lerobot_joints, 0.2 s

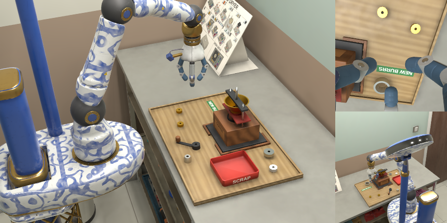R joints -5 19 19 101 -6 63 -44, 463 157 188, -3 0 -100, 34 94 -1, 41, tips 0 -29 147, 25 14 147, -25 14 146. Torso joints 575. Base. Camera -11 -1308 1115, 20 80 -57, 96 -28 -6
{"j1.pos": -5.4, "j2.pos": 18.6, "j3.pos": 19.1, "j4.pos": 101.1, "j5.pos": -6.1, "j6.pos": 62.7, "j7.pos": -43.6, "grip.pos": 29, "thumb_x.pos": 0.0, "thumb_y.pos": -28.6, "thumb_z.pos": 146.5, "index_x.pos": 24.6, "index_y.pos": 14.2, "index_z.pos": 146.9, "middle_x.pos": -24.6, "middle_y.pos": 14.3, "middle_z.pos": 146.5, "t1.pos": 574.7, "forward.pos": 0.0, "left.pos": 0.0, "turn_left.pos": 0.0}

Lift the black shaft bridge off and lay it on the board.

{"j1.pos": -3.0, "j2.pos": 18.8, "j3.pos": 15.4, "j4.pos": 95.5, "j5.pos": -5.1, "j6.pos": 67.4, "j7.pos": -37.4, "grip.pos": 29, "thumb_x.pos": 0.0, "thumb_y.pos": -28.7, "thumb_z.pos": 146.5, "index_x.pos": 24.6, "index_y.pos": 14.0, "index_z.pos": 146.8, "middle_x.pos": -24.7, "middle_y.pos": 14.1, "middle_z.pos": 146.5, "t1.pos": 574.7, "forward.pos": 0.1, "left.pos": 0.0, "turn_left.pos": 0.0}
